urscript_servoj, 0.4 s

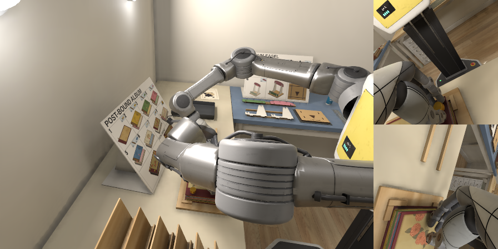R joints 81 49 -98 76 -47 90 -33, 538 -122 865, -28 72 -64, -69 -61 -39, 8, tips 17 38 135, 26 63 135, 7 63 135, -11 44 71. L joints 94 35 -107 83 -40 76 57, 493 34 863, 0 1 -100, 98 19 0, 13, tips 16 -35 135, 26 -63 136, 7 -65 136, -11 -44 71. Torso joints 648. Base. Camera 535 551 1411, 11 -85 -52, -99 -15 4
servoj([1.4206, 0.8616, -1.7022, 1.3293, -0.8119, 1.5699, -0.5794]) # right
rq_move(235) # right
set_thumb([0.017, 0.038, 0.135]) # right
set_index([0.026, 0.063, 0.135]) # right
set_middle([0.007, 0.063, 0.135]) # right
set_ring([-0.011, 0.044, 0.071]) # right
servoj([1.6331, 0.6129, -1.8703, 1.4469, -0.7045, 1.3338, 0.9992]) # left
rq_move(223) # left
set_thumb([0.016, -0.035, 0.135]) # left
set_index([0.026, -0.063, 0.136]) # left
set_middle([0.007, -0.065, 0.136]) # left
set_ring([-0.011, -0.044, 0.071]) # left
set_torso([0.648])
set_base([0.000, 0.000, 0.0000])

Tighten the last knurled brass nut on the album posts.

servoj([1.4173, 0.8587, -1.7041, 1.3282, -0.8147, 1.5669, -0.5804]) # right
rq_move(223) # right
set_thumb([0.016, 0.038, 0.135]) # right
set_index([0.029, 0.073, 0.137]) # right
set_middle([0.007, 0.062, 0.136]) # right
set_ring([-0.011, 0.044, 0.072]) # right
servoj([1.6508, 0.5471, -1.8642, 1.3961, -0.7787, 1.4687, 0.7890]) # left
rq_move(255) # left
set_thumb([0.018, -0.052, 0.129]) # left
set_index([0.024, -0.057, 0.133]) # left
set_middle([0.006, -0.058, 0.133]) # left
set_ring([-0.011, -0.044, 0.068]) # left
set_base([0.000, 0.000, 0.0003])
